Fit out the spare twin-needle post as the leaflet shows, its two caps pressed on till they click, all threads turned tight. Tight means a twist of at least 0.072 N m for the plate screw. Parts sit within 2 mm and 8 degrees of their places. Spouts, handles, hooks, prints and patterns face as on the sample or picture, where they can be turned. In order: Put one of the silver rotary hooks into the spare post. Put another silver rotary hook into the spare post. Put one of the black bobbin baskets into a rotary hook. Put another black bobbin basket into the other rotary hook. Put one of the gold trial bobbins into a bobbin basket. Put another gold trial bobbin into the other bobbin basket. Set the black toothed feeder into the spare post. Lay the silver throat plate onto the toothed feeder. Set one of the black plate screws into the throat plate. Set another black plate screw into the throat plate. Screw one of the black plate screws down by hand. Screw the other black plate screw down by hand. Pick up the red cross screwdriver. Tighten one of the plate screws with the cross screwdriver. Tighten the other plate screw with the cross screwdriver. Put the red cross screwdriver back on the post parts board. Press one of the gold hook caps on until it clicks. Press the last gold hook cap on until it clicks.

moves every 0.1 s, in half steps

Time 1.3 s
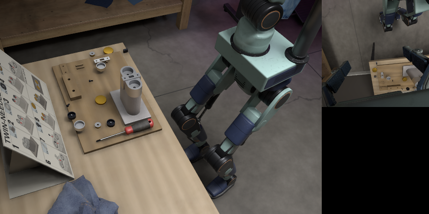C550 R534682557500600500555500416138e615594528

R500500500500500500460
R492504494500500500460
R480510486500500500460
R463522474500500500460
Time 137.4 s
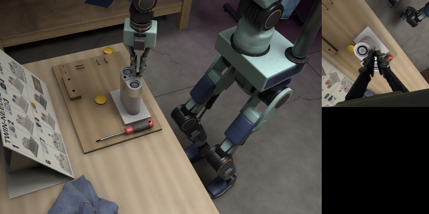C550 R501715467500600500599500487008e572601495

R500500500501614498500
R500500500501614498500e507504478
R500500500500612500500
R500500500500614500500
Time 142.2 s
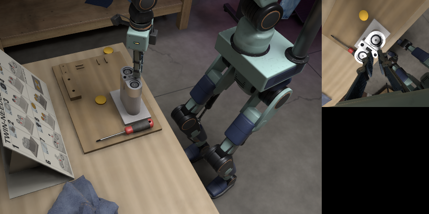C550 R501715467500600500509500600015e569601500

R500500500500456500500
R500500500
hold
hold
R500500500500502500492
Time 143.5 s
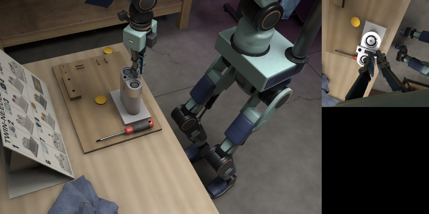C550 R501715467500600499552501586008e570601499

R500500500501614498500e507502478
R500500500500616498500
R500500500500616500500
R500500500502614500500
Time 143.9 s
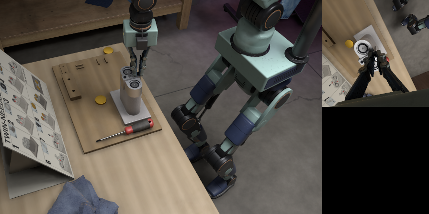C550 R501715467500600499600500506008e572601495

R500500500502614500500
R500500500502614500500
R500500500500614500500
R500500500500614498500
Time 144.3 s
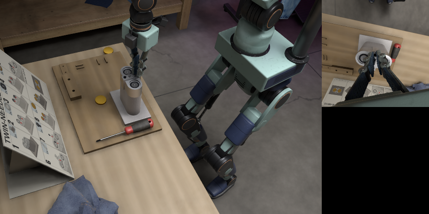C550 R501715467500600500571500429008e574602492

R500500500500614498500
R500500500502614500500e510504475
R500500500502614500500
R500500500502614500500
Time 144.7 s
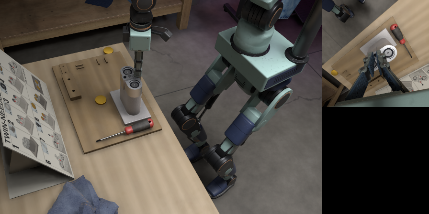C550 R501715467500600500504500400008e575603487

R500500500500614500500
R500500500500614500500
R500500500500614500500
R500500500502614500500
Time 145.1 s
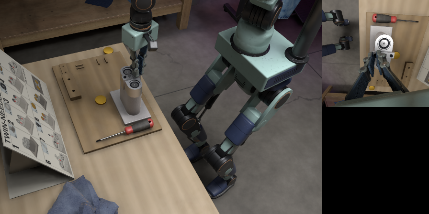C550 R501715467500600499421500439008e577604483

R500500500502614500500e512512464
R500500500500614500500
R500500500500614500500
R500500500500590500500
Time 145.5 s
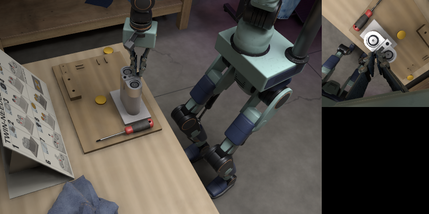C550 R501715467500600499402500520008e579606476

R500500500502544500500
hold
hold
R500500500500498500507
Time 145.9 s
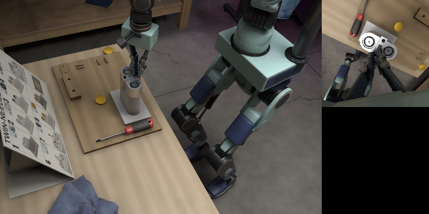C550 R501715467500600500408500539008e580607474

hold
hold
hold
R500502500500492500500
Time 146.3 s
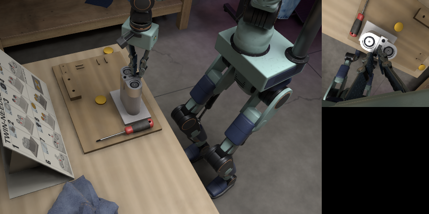C550 R501715467500600500407500538015e580607474

R500502500500454500500
R500502500500410500500
R500500500498390500500
R501500498498386500500
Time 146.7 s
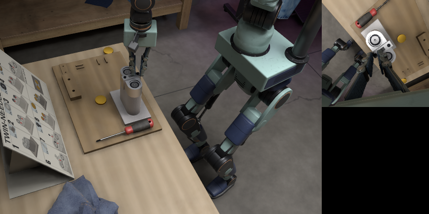C550 R501715467500600500401500484015e578605479

R500500500500386500500
R500500500500384500500
R500502500500386500500
R500502500498386500500
